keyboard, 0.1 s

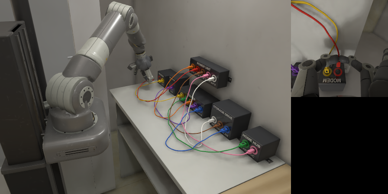R 14 606 1362, 22 96 14, -43 -3 90, 0, tips 0 -14 158, 30 126 155, 0 8 160, -30 125 157. Camera 648, 0 47 88, 100 0 0

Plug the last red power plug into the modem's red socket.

> d7 w3
